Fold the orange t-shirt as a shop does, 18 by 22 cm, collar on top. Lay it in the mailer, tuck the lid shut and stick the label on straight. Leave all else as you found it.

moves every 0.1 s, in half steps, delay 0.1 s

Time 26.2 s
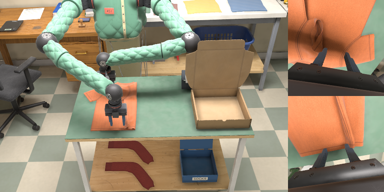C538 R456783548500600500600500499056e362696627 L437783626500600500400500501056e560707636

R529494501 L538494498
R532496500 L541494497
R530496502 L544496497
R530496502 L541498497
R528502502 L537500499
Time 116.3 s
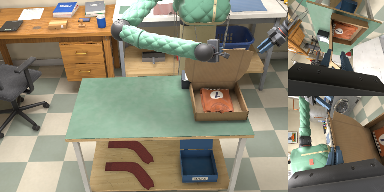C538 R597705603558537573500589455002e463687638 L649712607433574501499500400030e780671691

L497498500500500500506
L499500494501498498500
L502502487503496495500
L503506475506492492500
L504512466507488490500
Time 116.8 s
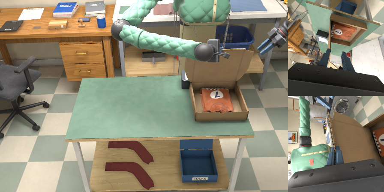C538 R597705603558537573500589455002e463687638 L650713604435576501502503400036e779671688

L503516458510484490500
L504518452512482486500
L503524446514480483500
L503528443517476480500e465502439
L500530451515472481500e462498439
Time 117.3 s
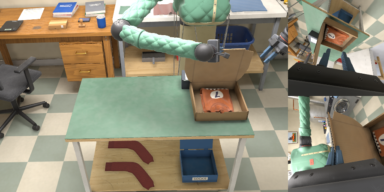C538 R597705603558537573500589455002e463687638 L651720590445584501520514403036e773672677

L499530460514472483500
L495530469513470485500
L491530471510468485500
L487532474510468485500
L483532476510468485500
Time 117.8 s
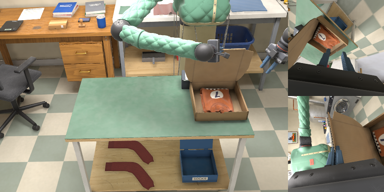C538 R597705603558537573500589455002e463687638 L650729581457590498548521415036e767672667

L480530476509468487500
L476532478509468487500
L477532481512468486500
L474534484512468486500
L473536486509468487500
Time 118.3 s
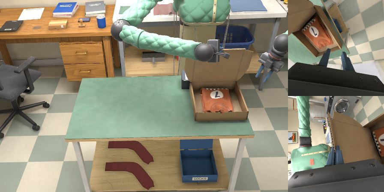C538 R597705603558537573500589455002e463687638 L644738575469595497573522435036e758674657

L473536486509468487500
L472538488510468485500e450512453
L474540489510468485500e447508451
L475542490509468487500
L477546491508468486500
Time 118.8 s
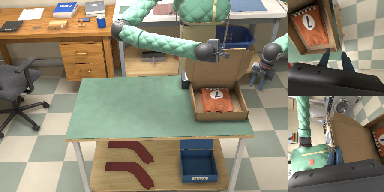C538 R597705603558537573500589455002e463687638 L638750571482598499591517461036e748675647

L479548492505468486500
L477552494503470485500
L479550495501472484500
L481544496500476486500
L486538500501478488500
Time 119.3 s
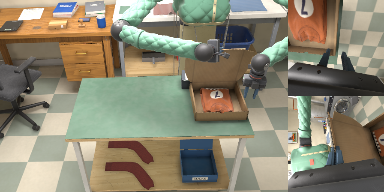C538 R597705603558537573500589455002e463687638 L633763568495600500599505487036e738680640

L487532501501482491500
L491524499500486493500
L493516500501492496500
L496506502500496497500
hold
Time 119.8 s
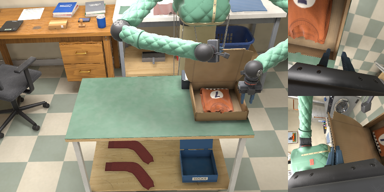C538 R597705603558537573500589455002e463687638 L631770568500600500600500498036e733683637

hold
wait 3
L502498501
hold
hold
hold
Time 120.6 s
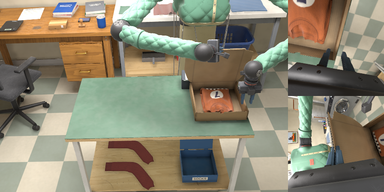C538 R597705603558537573500589455002e463687638 L631770568501600500600499498036e733683637

L500504503
L500516503
L500528503
L499536502499500502500
L498540503e482524495
L498540503e480522493
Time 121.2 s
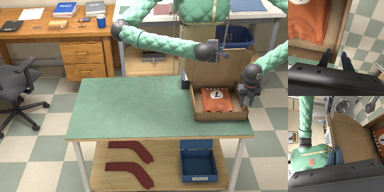C538 R597705603558537573500589455002e463687638 L631777568500600500600500498036e732687637

L499532502500498500500
L500524503
hold
L500500503
hold
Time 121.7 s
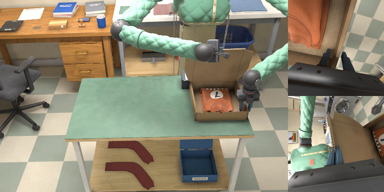C538 R597705603558537573500589455002e463687638 L631784568500600500600500499036e731689637

hold
L500498503500500500464
hold
L499496502
L499496502
hold
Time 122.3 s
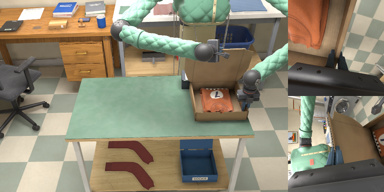C538 R597705603558537573500589455002e463687638 L631784568500600500600500499009e731689637

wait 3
L500496500
L500496497
L499496492
L500496490
L499496487
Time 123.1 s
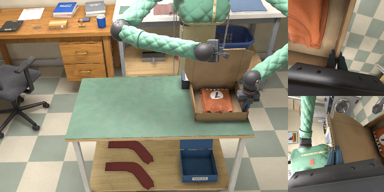C538 R597705603558537573500589455002e463687638 L631784566500600500600500499009e730690637

L499496484500500500500
L498496482
R499498504 L499496480
L499496477
L499496477
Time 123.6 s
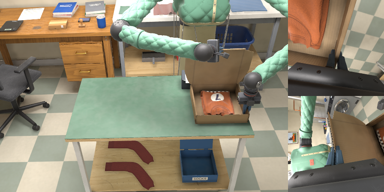C538 R597705603558537573500589455002e463687638 L631784561500600499600500499009e727690635

L499496477
L500496478
L501496481
L500496483
L499496487
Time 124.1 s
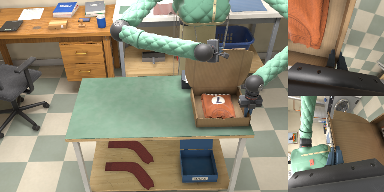C538 R597705603558537573500589455002e463687638 L631784555500600499600500499009e724690633

L500498490
L500496493
L501496496
hold
hold
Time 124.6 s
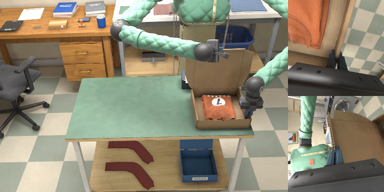C538 R597705603558537572500589455002e463687638 L631784553500600499600500499009e723690633

hold
R502498504507498500500
R504498505512498501500
R502500504516498501500
R500500503522498500500 L499496502
R499500502526498501500
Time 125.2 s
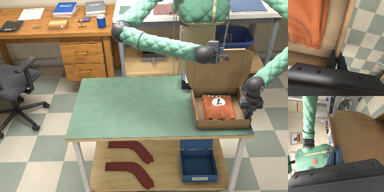C538 R597706603558529576499594465002e464690638 L631784552500600499600500499009e723690633

R500502503530500499500
R500504503534500500500
R500504503539498500500e529534493
R500504503540498499500
R499504504540498499500
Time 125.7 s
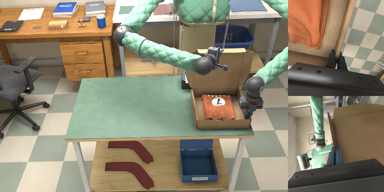C538 R597707603558504581500600495002e467697639 L631784552500600499600500499009e723690633

R499504504540498499500
R499504504542498500500
R501506506542498500500
R501506506540498499500e518536505
R500504507540498499500
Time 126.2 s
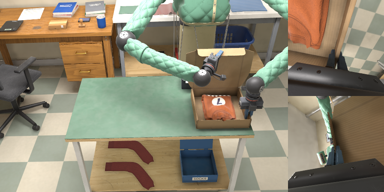C538 R597709603558475577500595530002e469706642 L631784552500600499600500499009e723690633

R500502507540498499500
R500502507537498499500
R499502504532498500500
R499502504527498499500
R500502507523498499500
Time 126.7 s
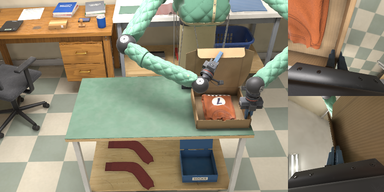C538 R597711604558453566501582558002e468714646 L631784552500600499600500498009e723690633

R501498506516498499500
R501498506512498501500
R499498504507498500500
hold
R500496503
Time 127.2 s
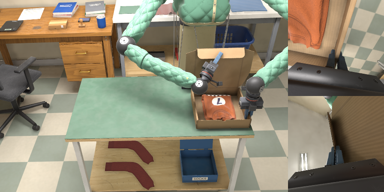C538 R597711604558447562501576565002e468716648 L631784552500600499600500498009e723690633

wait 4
R502496504
hold
hold
hold
R499496502496498499500
R499496502488498499500
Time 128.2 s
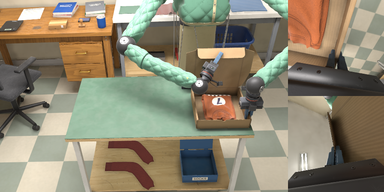C538 R598711604558447562500577564002e468716647 L631784552500600499600500498009e723690633

R500494500481498499500e519486479
R500492500477498498500
R500490500471498499500
R500490500466498500500
R500490500463498501500
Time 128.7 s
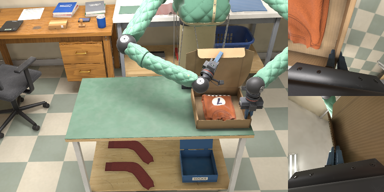C538 R597710603558462572500589546002e469710643 L631784552500600500600500499009e723690632

R499490502464498499500
R499490502468498500500e515474479
R500490503474498499500e514476480
R500492503481500499500
R500494503487500498500
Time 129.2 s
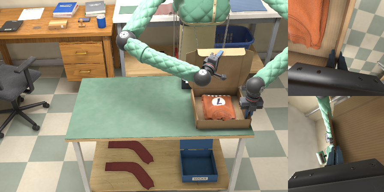C538 R597709603558485580500598519002e469703640 L631784553500600500600500499009e723690632

R499494502493498500500
hold
hold
R499496502501500498528
R497496500
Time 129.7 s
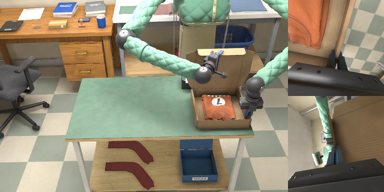C538 R597708603558489581500599514002e469702640 L631784553500600500600500499009e723690632

R495498497
R493500493
R489500488
R486500485
R484500481
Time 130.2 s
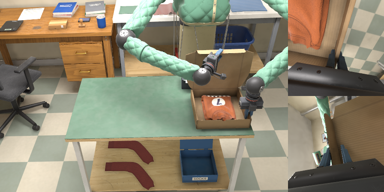C538 R595709600558488581501599514030e469702640 L631784552500600500600500499009e723690632

R482500480
R482500480
R484502481
R485502482
R487500484
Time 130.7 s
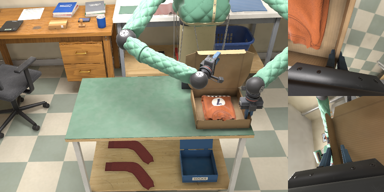C538 R591710594558488581501599514030e470702639 L631784552500600500600500499009e723690632

R488500486
R491500491
R495498497
hold
hold
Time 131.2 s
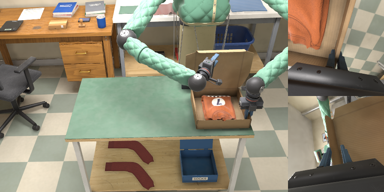C538 R589710591558488581501599514030e470701639 L631784552500600500600500499009e723690632

hold
hold
R494498501497500500504 L500496503500500500525
R490498498494502501500
R485498494490504500500
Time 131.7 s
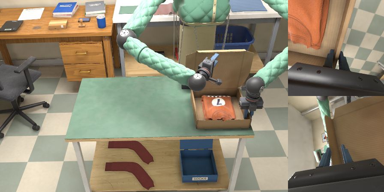C538 R588710591558490581500599512034e470701639 L631784553500600500600500499034e723690632

R480498493487506501500 L499496502
R472498491484506499500e494484498 L499488502
R469500488481508499500e490484500 L499476502
R466500486478510500500 L500462503
R460502487473510501500 L500452503
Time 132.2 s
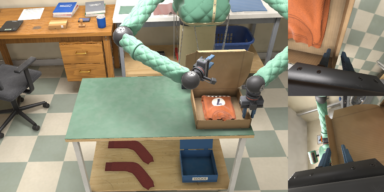C538 R581711587563501577501600497034e464697641 L631780552500600500600500499034e724688632

R458500487471510499500 L500442503
R460500491473512501500 L500438503500502500500e496476492
R461502492474512499500 L502440504499510504500e502478497
R462502495474510499500 L504444505497520508500e510484502
R464502499473508501500 L509450509496524512500e519488508
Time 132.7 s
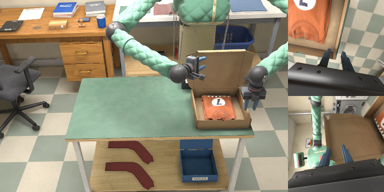C538 R570712584571519568501596473034e454693647 L631765553497600499600503492034e728681633

R466502500473506501500 L511454512495528514500e524496514
R463502504471504499500 L517458517494530515500e531496519
R462504505470502501500 L520462521496530517500e531500522
R460504509472500502500 L523462523497528515500
R460504509472500502500 L522464525495528514500
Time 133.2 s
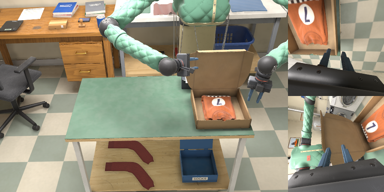C538 R560713585573536559499586449034e444689654 L635755557483599497593515466034e740678641

R459506510470500501500 L522470528495530514500
R459504510470500501500 L524470529497530515500
R459506513473498501500 L523470530497530515500
R464508514473498501500 L521470532494530515500
R468506514470500501500 L521468529494528515500
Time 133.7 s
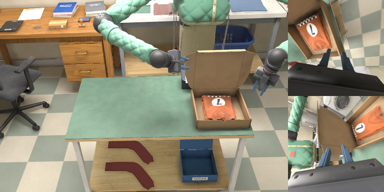C538 R550716587572550548499570428034e435686664 L641747564470595499578523441034e750678650

R470504515470500501500 L519468528492528514500
R474504516471500499500 L518466527490526515500
R479506517473500501500 L519468528487526515500
R487506518472500502500 L521470529485526514500
R495504518470500501500e483492520 L521470532485526514500
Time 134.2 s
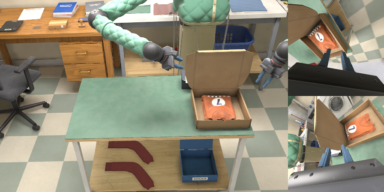C538 R543718591572561533499548412034e427684674 L645739571458591498557525422034e760677660

R498506520470500501500 L521470532487526515500
R500504524471500499500 L520470534487526515500
R501504530471500499500 L519470535487526515500e523498530
R502504536471500499500 L518470537484526516500
R502504538473500501500 L514470539485526514500
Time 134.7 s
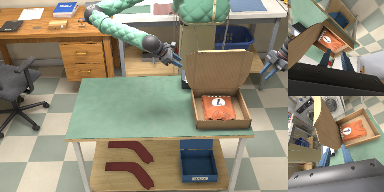C538 R543720597572568515499523403034e420682684 L651732580445584498534519408034e769677672

R505506538473500501500 L512472542487526515500
R508506535476500500500 L511472544487526515500
R510506531480500501500 L506474548487524515500
R519506525486500500500 L498470555484524516500
R527506521490500500500 L493470566483522517500
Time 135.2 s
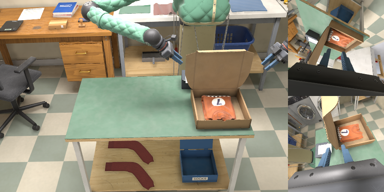C538 R546722606572570501499503400034e415681693 L652725592435576501510509401034e776677684

R526506518494500501500 L489474565484518516500
R521504515497500500500 L484484557486514512500
R511502508498500499500 L477494543493510507500
L473502532498504503500
L472506522
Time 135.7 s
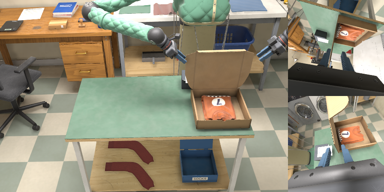C538 R550723608572569499499500400034e416682692 L648722605428570501498500400034e779678691

L477506516e491504484
L488502511
L497498505
hold
hold
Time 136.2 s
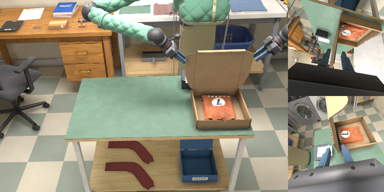C538 R550723608572569499499500400034e416682692 L645723607428569501499500400034e779677690

R506502502 L494502501
R513510502 L486510502
R520518502 L477518501
R526524501 L473524501
R529526501 L472526502
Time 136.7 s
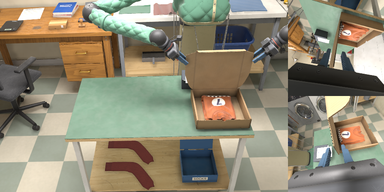C538 R554727608572569499499500400034e418685689 L641727607428569501499500400034e777680687

R529524501 L471526504
R523518502 L475520504
R518514503 L483512503
L490504503
hold
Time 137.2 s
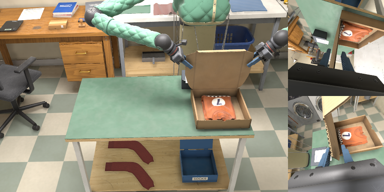C538 R559732608572569499499500400034e420688686 L635732607428569501499500400034e774683683

hold
hold
R500498503500502500493 L500498503500500500493
hold
hold
R499498502499500502493 L500496503500500500493
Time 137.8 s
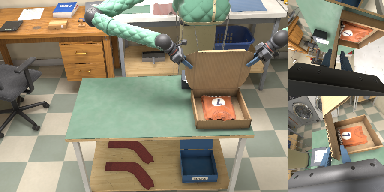C538 R559732608572569499498500400027e420688686 L635732607428569501499500400027e774683683

hold
R500496503500500500493 L499498502500500500493
L499498502
R499498502500500500495 L499498502500500500495
R499498502
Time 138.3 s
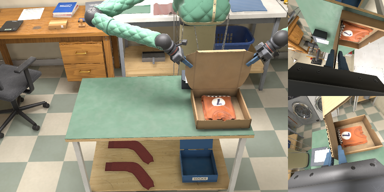C538 R559732608572570499498500400006e420688686 L635732607428569501499500400007e774683683

R500498503500500500497 L500496503500500500497
hold
hold
hold
R499498502498500499497 L500498503500500500497
hold
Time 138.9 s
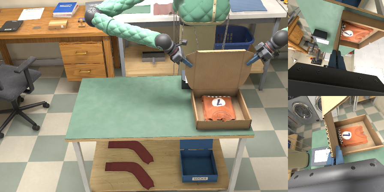C538 R559732608572570499498500400002e420688686 L635732607428569501499500400003e774683683

hold
R499498502500500500504 L499498502500500500504
hold
R499498502500498500500
R500498500498496499500 L500496500500504500500
R500498500498492499500 L500496500500510500500
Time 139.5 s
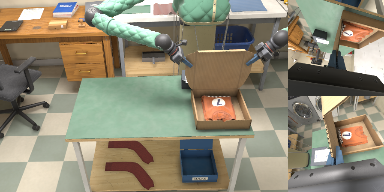C538 R559732608572570500500500400003e420688686 L635732607428569502498500400003e774683683

R500498500500486500500 L500498500498514499500
R501498498500482500500 L501498498498518499500
R501496498498476499500 L500498497500524500500
R501496496498472499500e522508464 L498496496500528500500e476508461
R501496496498466499500 L498496496500534500500
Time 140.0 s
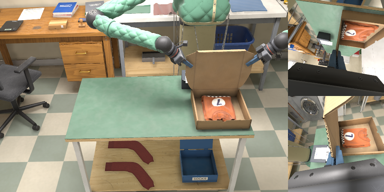C538 R559732607571569513517500402003e423690681 L635732606429569515480500402003e771685678

R503496495500462500500 L498496496500536500500
R503498495499460502500 L498498496500540500500
R503498495499462502500 L498498496498540499500
R502498497499462502500 L495496497498540499500
R504496498499460502500 L494496498498540499500
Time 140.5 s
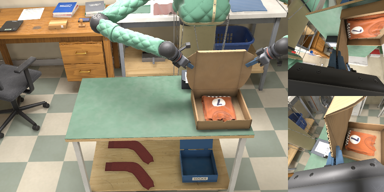C538 R560732605563569535549500413003e431692670 L634732604438569538448500415003e763688667

R504498498499460502500 L494498498500538500500
R505498496499462502500 L495498497501536498500
R507498497500466500500 L494498498501534498500e453502448
R506498499500470500500e541502455 L496498499498530499500
R504496501500476500500 L494498501498526499500
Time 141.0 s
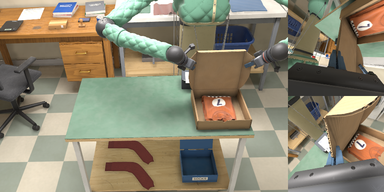C538 R561732603548569553574500433003e441693660 L633732602453569555424500435003e754688657

R504496501499480502500 L494498501498522499500
R503498502500484500500 L496498502498516499500
R503498502500488500500 L498498503498510499500
hold
L499498502
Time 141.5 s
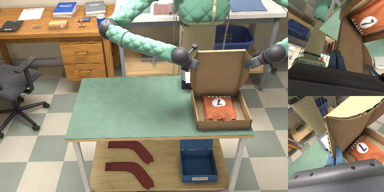C538 R562732603541570559582500443003e445693656 L633732602460569560417500445003e750689653

hold
hold
R500498503500496500500 L496498502501504498500
R502498504500492500500 L496498502501510498500
R503498502499488502500 L496498502501514498500
R504496501499484502500 L494496501501516498500
